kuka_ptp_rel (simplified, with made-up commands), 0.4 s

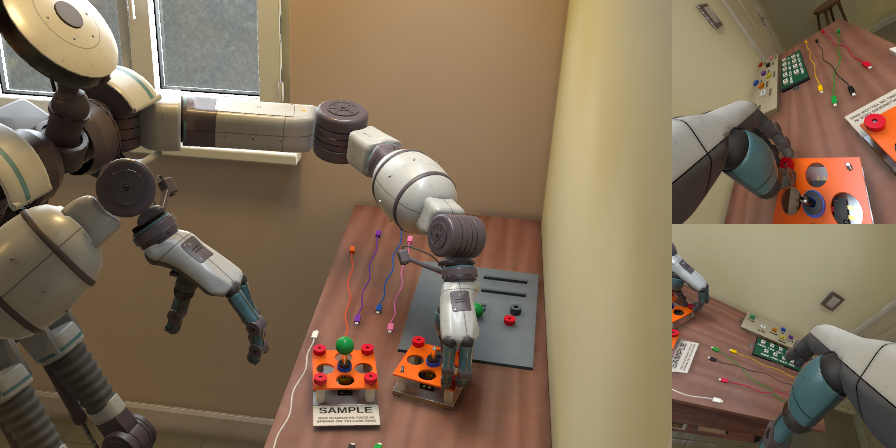R joints 83 65 -30 126 -112 98 -135, 618 -331 319, 0 0 -100, 100 0 0, 119, tips 21 -14 152, 30 130 154, 6 130 155. L joints 110 32 -94 74 103 -48 -26, 877 53 72, 1 -1 -100, -48 88 -1, 11, tips 24 -42 152, 35 -77 155, 8 -71 154. Torso joints 464. Base. Camera 1216 -1279 1059, -35 82 -45, 92 40 1

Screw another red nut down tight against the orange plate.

R: PTP_REL {A1 -0.04, A2 0.07, A3 0.05, A4 0.01, A5 0.04, A6 -0.05, A7 -0.02}
L: PTP_REL {A1 1.24, A2 0.55, A3 -2.12, A4 2.54, A5 -4.27, A6 2.56, A7 9.54}
L: GRIP(13.7)
L: SET_thumb({thumb_x 5.3, thumb_y 19.7, thumb_z 7.0})
L: SET_index({index_x 2.4, index_y -12.5, index_z 4.0})
L: SET_middle({middle_x 0.0, middle_y -8.5, middle_z 3.6})
